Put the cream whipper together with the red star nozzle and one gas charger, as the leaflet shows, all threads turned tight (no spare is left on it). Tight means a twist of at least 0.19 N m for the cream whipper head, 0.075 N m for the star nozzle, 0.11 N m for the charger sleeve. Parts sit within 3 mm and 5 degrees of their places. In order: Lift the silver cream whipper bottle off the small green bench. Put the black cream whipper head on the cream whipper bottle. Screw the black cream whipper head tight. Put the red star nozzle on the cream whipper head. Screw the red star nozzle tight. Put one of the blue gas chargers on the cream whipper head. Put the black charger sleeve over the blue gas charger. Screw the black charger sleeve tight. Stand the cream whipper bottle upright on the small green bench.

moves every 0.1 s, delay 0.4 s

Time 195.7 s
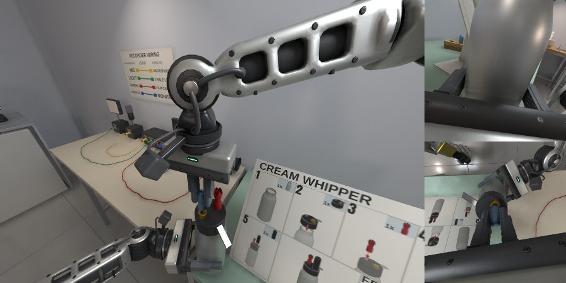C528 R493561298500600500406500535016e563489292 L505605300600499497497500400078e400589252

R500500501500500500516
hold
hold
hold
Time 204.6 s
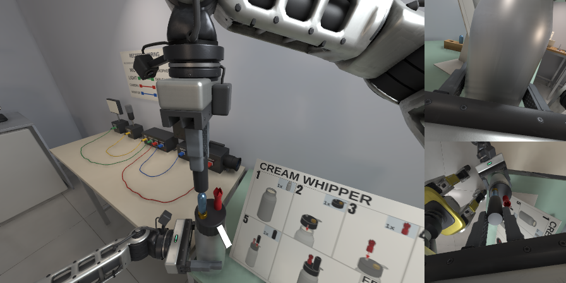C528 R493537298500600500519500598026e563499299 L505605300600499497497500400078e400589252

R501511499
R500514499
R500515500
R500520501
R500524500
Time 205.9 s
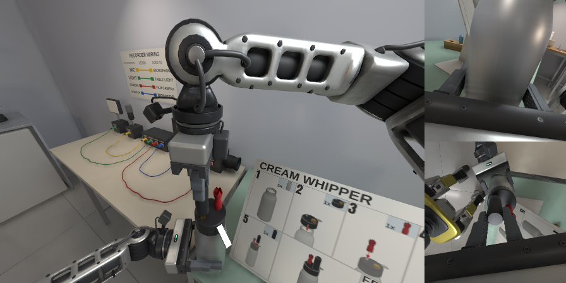C528 R494553297500600500518500598026e565506302 L505604300600499497497500400078e400589252

R500503500500556500500
R500503500500557500500e500484491
R500503500500557500500
R500503500500557500500e499483489
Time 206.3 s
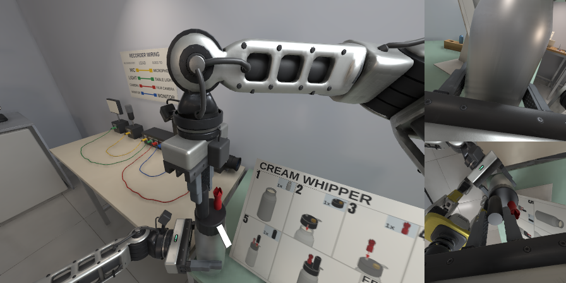C528 R493555298500600500559500581026e566504301 L505604300600499497497500400078e400589252

R500503500500556500500
R500503500500556500500
R500503500500557500500e497483488
R500503500500557500500
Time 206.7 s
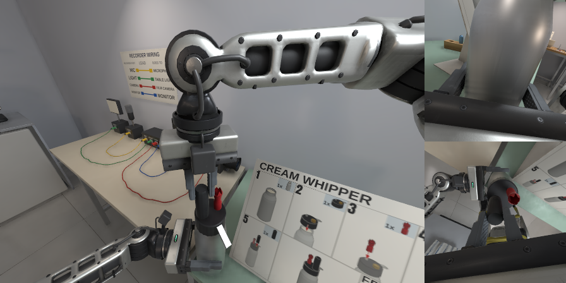C528 R493555297500600500599500512026e566497298 L505605300600499497497500400078e400589252

R500503500500557500500e495482485
R500503500500557500500
R501503500500557500500e493482483
R501503500500556500500
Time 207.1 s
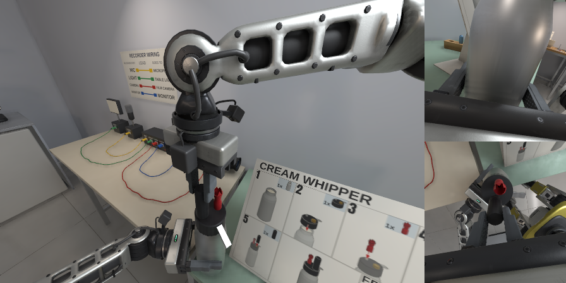C528 R493555297500600500576500435026e565491293 L505604300600499497497500400078e400589252

R500503500500556500500
R500503500500557500500e488483480
R501503500500557500500
R501503500500557500500e491489486
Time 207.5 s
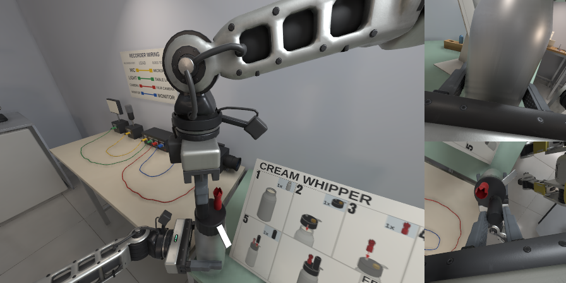C528 R493555298500600500504500400026e563483286 L505604300600499497497500400078e400589252

R501503500499557500500e495495493
R501503500500557500500e497498498
R500503500500557500500e499501501
R500503500500556500500e501502503
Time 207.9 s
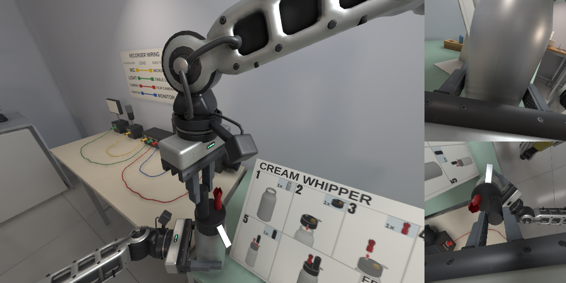C528 R493555298500600500430500429026e559476278 L505604300600499497497500400078e400589252

R501502500500556500500e499500500
R501502500500557500500e499499499
R500503500500557500500e499500500
R500503500500555500500e499500500
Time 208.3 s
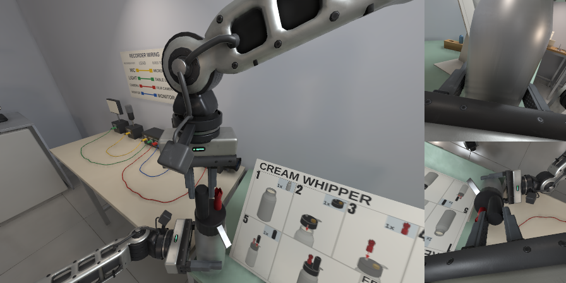C528 R493555298500600500400500504026e557475277 L505605300600499497497500400078e400589252

R500503500500548500500
R500502500500537500500
R500502500500521500500
R500502500500508500500
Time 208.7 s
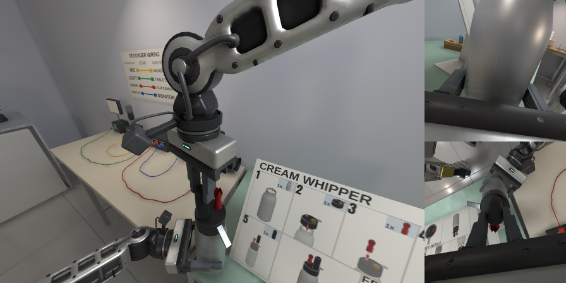C528 R493555298500600500434500576026e557475276 L505605300600499497497500400078e400589252

hold
hold
R500502500500499500513
R500502500500496500500
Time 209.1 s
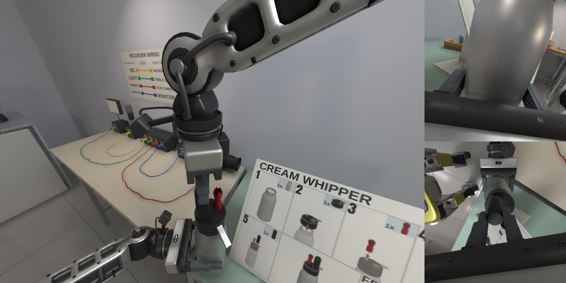C528 R493555298500600500482500598026e555473273 L505604300600499497497500400078e400589252

R500501500500482500500
R500498500500466500500
R500498500500454500500
R499499500500448501500
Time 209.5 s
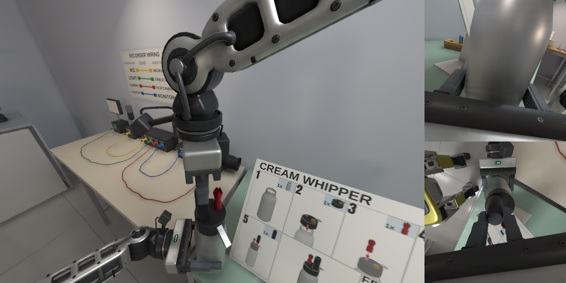C528 R493555298500600500483500599028e555473273 L505604300600499497497500400078e400589252

R500500500500445500500
R500501500500445500500
R500500500500445500500
R500500500500445500500
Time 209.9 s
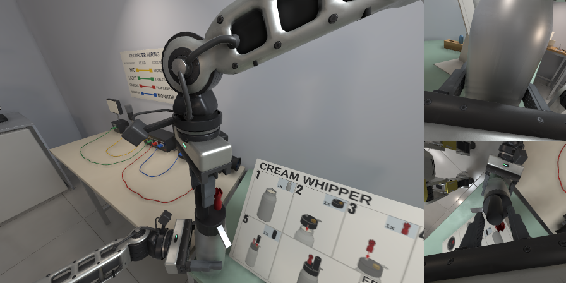C528 R494555298500600500443500582039e558476278 L505604300600499497497500400078e400589252

R500500500500445500500
R500501500500445500500e504515513
R500500500500445500500
R500500500500445500500
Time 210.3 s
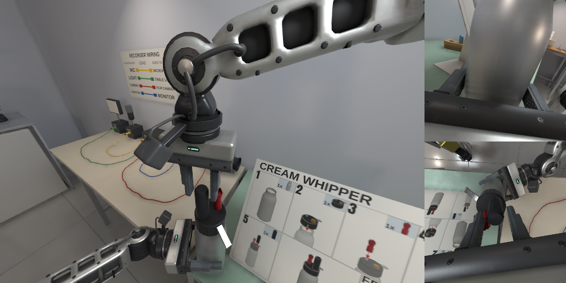C528 R493555298500600500401500515039e563484287 L505604300600499497497500400078e400589252

R500500500500445500500
R500500500500445500500e502515510
R500500500500445500500
R500500500500445500500
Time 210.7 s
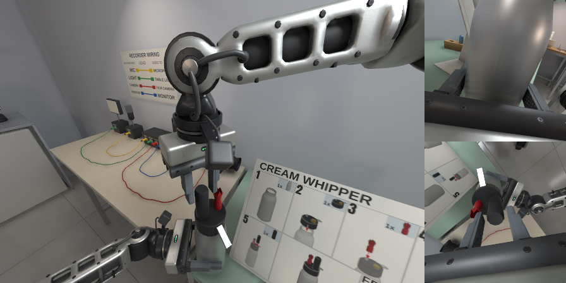C528 R493555298500600500421500439039e565491293 L505605300600499497497500400078e400589252

R500501500500445500500
R500501500500445500500e500514508
R500500500500445500500
R500500500500445500500
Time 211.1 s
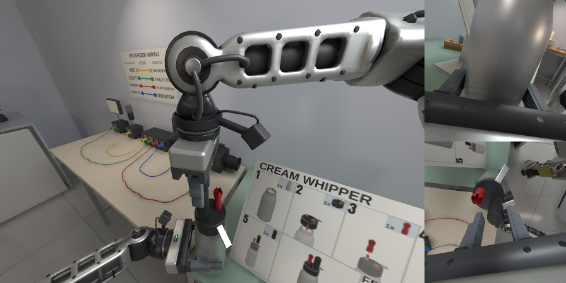C528 R493555298500600500490500400039e565498298 L505604300600499497497500400078e400589252

R500500500500445500500
R500500500500446500500e498511505
R500500499500453499500
R500500500500464499483
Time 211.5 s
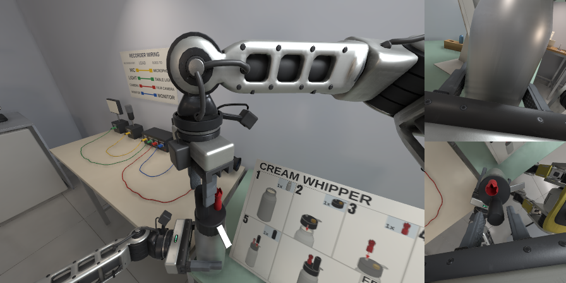C528 R493555298500600500565500424039e565504302 L505605300600499497497500400078e400589252

R500501500500481500500
R500501500500498500500
R500501500500518500500
R500501500500534500494
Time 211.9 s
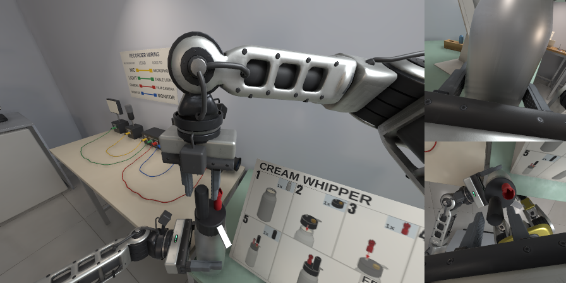C528 R493555298500600500600500490039e565510304 L505605300600499497497500400078e400589252

R500501500500546500500
R500501500500553500500e503485493
R500501500500555501500
R500501500500555501500
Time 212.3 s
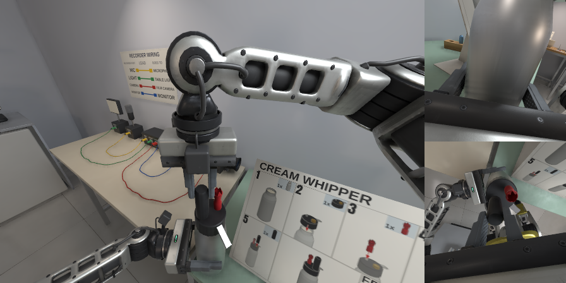C528 R493555298500600500600500497026e564510304 L505605300600499497497500400078e400589252

R500501500500555500500
R500501500500556500500e500483491
R500501500500556500500
R500501500500555500500
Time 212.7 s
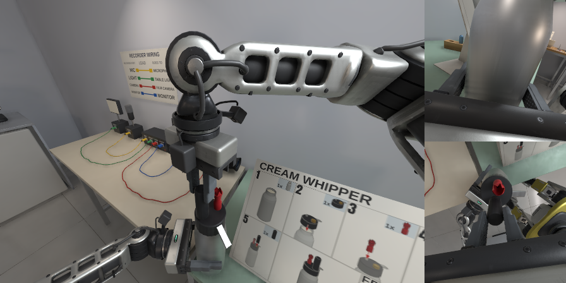C528 R493555298500600500572500431026e565505302 L505604300600499497497500400078e400589252

R500501500500555500500
R500501501500555500500e498483488
R500501501500555499500
R500501501500555499500
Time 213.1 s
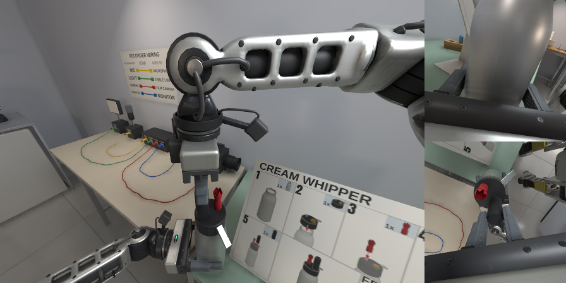C528 R493555298500600500499500400026e566499299 L505605300600499497497500400078e400589252

R500501500500555499500
R500501500500556500500e495482485
R500501500500556500500
R500501501500555499500
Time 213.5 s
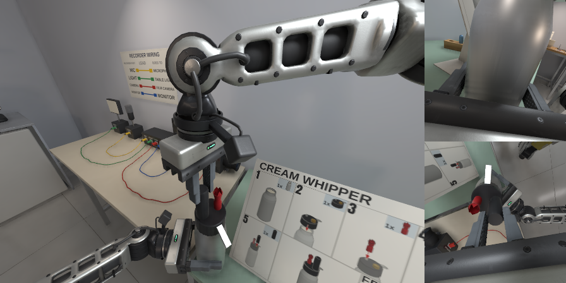C528 R493555298500600500427499431026e565492294 L505604300600499497497500400078e400589252

R500501501500555499500
R501501501500555499500
R501501500500555499500e489482479
R501501500500554499500
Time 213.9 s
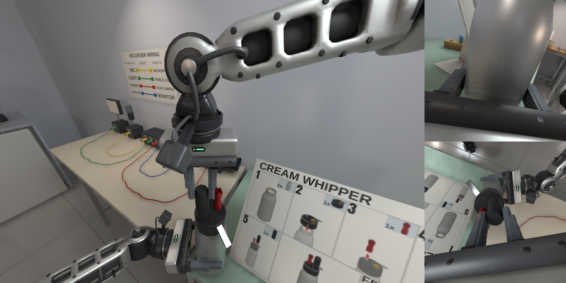C528 R493555298499600500400499506026e563485288 L505605300600499497497500400078e400589252

R500501500500546499500
R501501500500535499513
R501501500500519499500
R500500500500503500500
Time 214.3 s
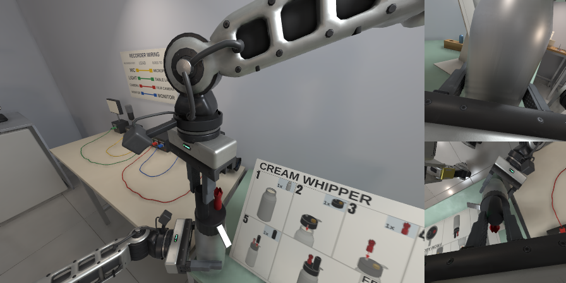C528 R493555298499600500436500577026e560478280 L505604300600499497497500400078e399589252

R500499500500482500500
R500500500500465500500
R500500500500454500500
R500500500500448500500
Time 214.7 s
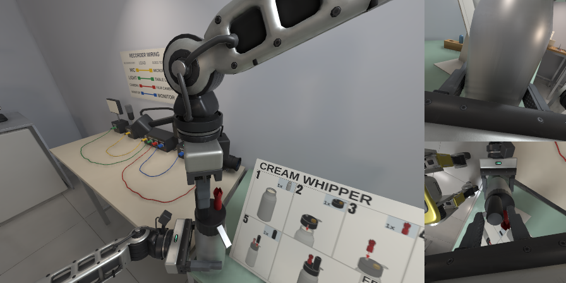C528 R494556298500600500482500598039e556473274 L505604300600499497497500400078e399589252

R500500500500446500500
R499500500500445500500
R500500500500445500500e507516516
R500500500500445500500
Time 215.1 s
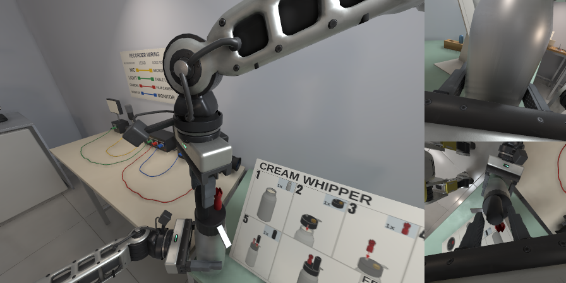C528 R493556297500600500443500582039e559477279 L505604300600499497497500400078e399589252

R500500500500445500500
R500500500500445500500
R500500500500445500500e504515512
R500501500500445500500
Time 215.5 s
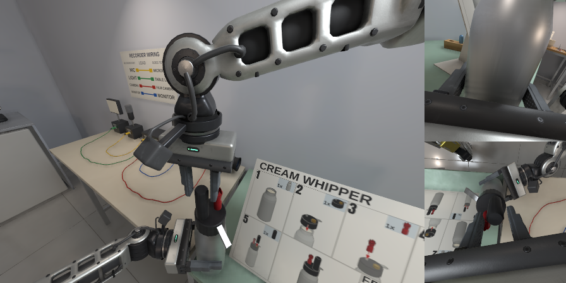C528 R493555298500600500401500515039e563484287 L505604300600499497497500400078e399589252

R500501500500445500500
R500500500500445500500
R500500500500445500500e501514509
R500500500500445500500
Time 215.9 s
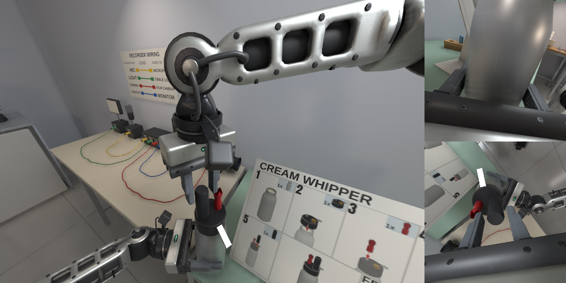C528 R493555298500600500421500439039e565491294 L505604300600499497497500400078e399589252

R500500500500445500500
R500500500499445500500
R500500500499444500500e499513507
R500500500500444500500
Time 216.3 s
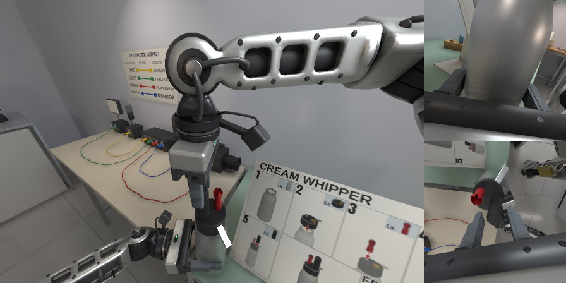C528 R493556298500600500490500401039e565498298 L505604300600499497497500400078e399589252

R500501500500445500500
R500501500500447500500
R500500500500454500500
R500500500500464500500
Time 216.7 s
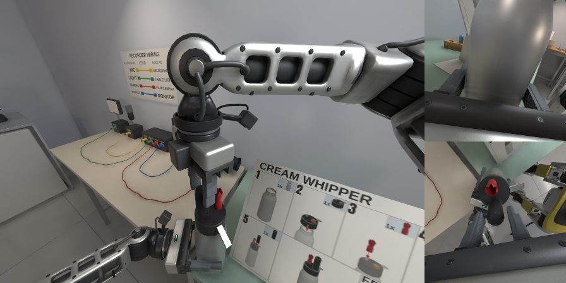C528 R493556298500600500565500424039e565505302 L505605300600499497497500400078e400589252

R500500500500480500500e499502501
R500500500500493500500
hold
hold
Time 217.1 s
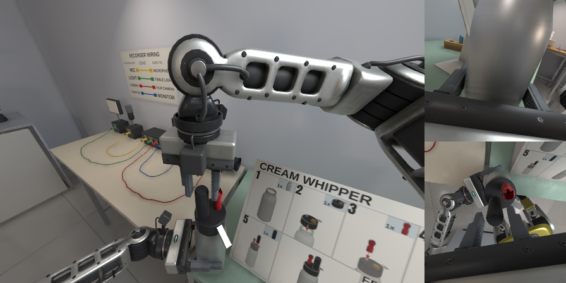C528 R493556298500600500599500490039e565511305 L505605300600499497497500400078e400589252

R500500500500501500483
R500500500500505500500
R500500500500519500500
R500500500500534500500
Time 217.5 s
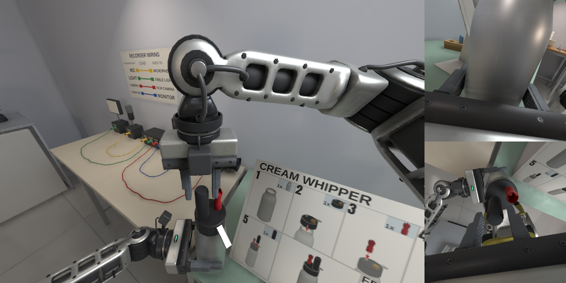C528 R493556298500600500600500509039e564512305 L505605300600499497497500400078e400589252

R500500500500546500495
R500500500500552500500e502485493
R500500500500554500500
R500500500500555500500
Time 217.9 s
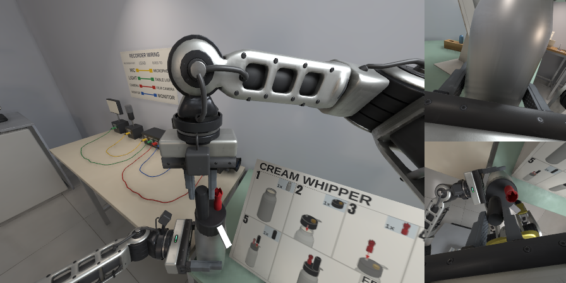C528 R493556298500600500600500496026e564511305 L505605300600499497497500400078e400589252

R500500500500555500500
R500500500500555500500e501483491
R500500500500556500500
R500500500500556500500
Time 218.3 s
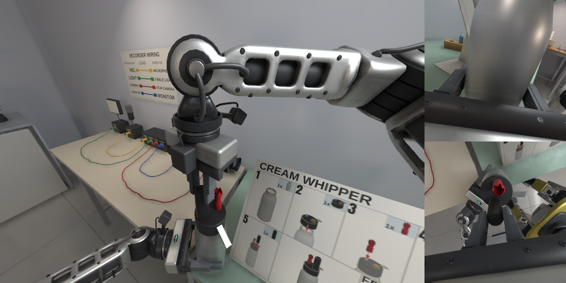C528 R493556298500600500572500431026e565506302 L505605300600499497497500400078e400589252

R500500500500555499500
R500500500500555499500e497483488
R500500500500555499500
R500500500500555500500
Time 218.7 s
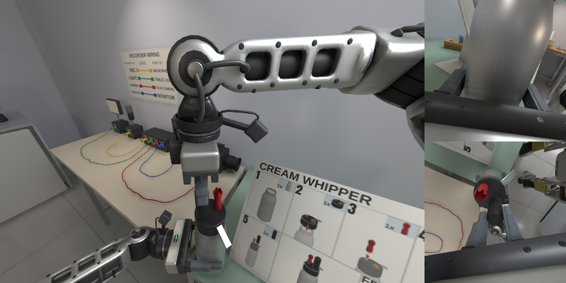C528 R493556298500600500500500400026e566499299 L505605300600499497497500400078e400589252

R500500501500555500500
R500500500500555500500e495481485
R500500500500556499500
R500500500500556499500
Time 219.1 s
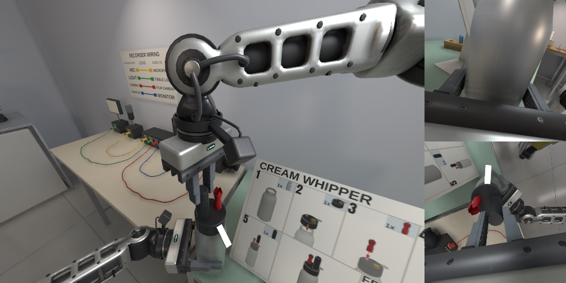C528 R493556298500600500427500431026e565492294 L505604300600499497497500400078e399589252

R500500501500555500500
R501500501500555500500
R500500500500555499500
R500500500500553499500
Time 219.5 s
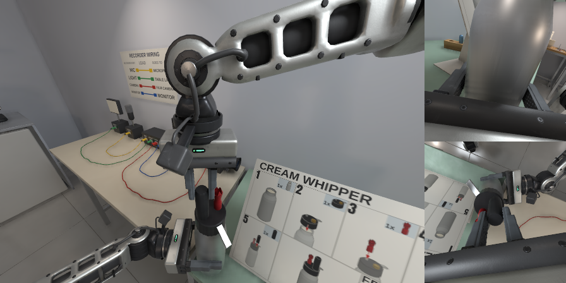C528 R493556298500600500400500506026e563485288 L505604300600499497497500400078e400589252

R500500500500546499500e488485480
R501500500500536500513
R501500500500519500500
R501500500500502499500
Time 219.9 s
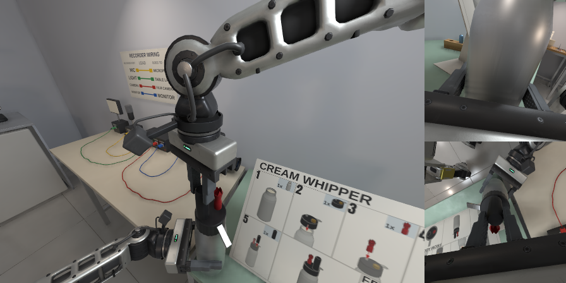C528 R493556298500600500436500577026e560478281 L505604300600499497497500400078e399589252

R500500500500483499500
R499500500500466500500
R500500500500454500500
R500500500500447500500
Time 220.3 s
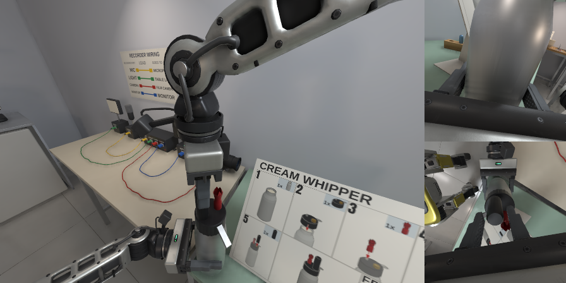C528 R493556298499600500482500598039e557474275 L505604300600499497497500400078e399589252

R500500500500445500500
R500500500500445500500
R500500500500445500500
R500500500500445500500e506515515
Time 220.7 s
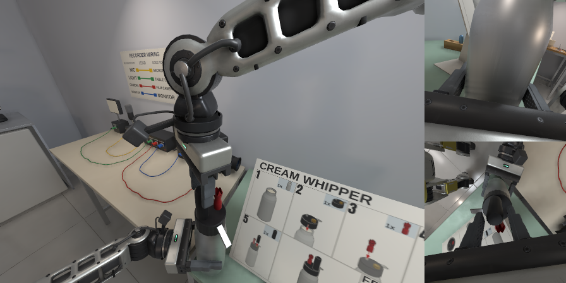C528 R493556298500600500443500582039e559477280 L505604300600499497497500400078e399589252

R500500500500445500500
R500501500500445500500
R500501500500445500500
R500500500500445500500e503516511
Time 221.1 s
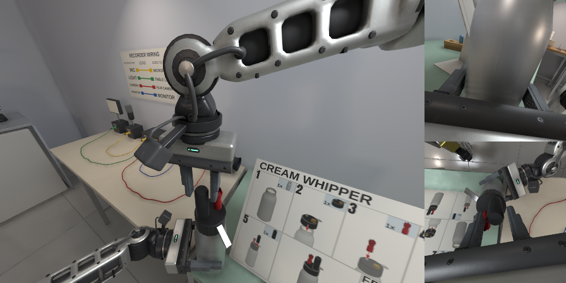C528 R493556298500600500401500515039e563485288 L505604300600499497497500400078e399589252

R500500500500445500500
R500500500500445500500
R500500500500445500500e501515509
R500500500500445500500
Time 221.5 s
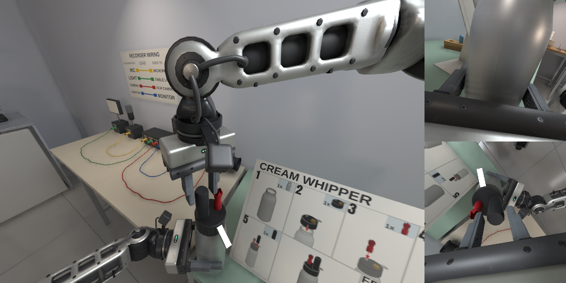C528 R493556298500600500421500439039e565492294 L505605300600499497497500400078e400589252

R500500500499445500500
R500500500499445500500e499514508
R500501500500445500500
R500500499501445500500
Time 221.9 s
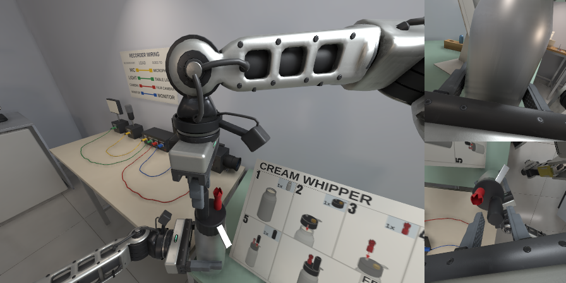C528 R493556298500600500490500401039e566499299 L505604300600499497497500400078e399589252

R500500499500445500500
R500500500500446500500e498512505
R500501501500454500500
R500500500500464500483
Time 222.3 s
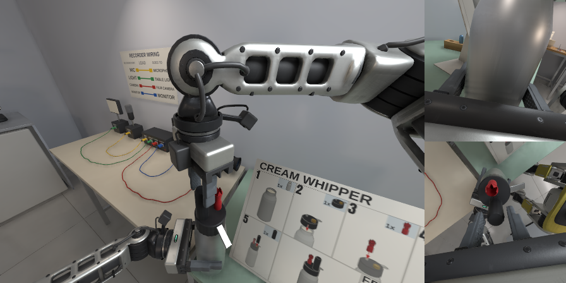C528 R493556298500600500565500424039e565505302 L505604300600499497497500400078e400589252

R500500500500480500500
R500500500500497500500
R500500500500518499500
R500500500500535500500
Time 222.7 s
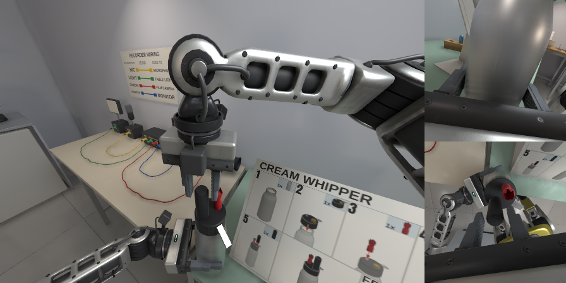C528 R494556298500600500599500490039e565511304 L505604300600499497497500400078e399589252

R500500500500546500495e502487495
R500500500500552500500
R500500500500555500500
R500500500500555500500e502485492
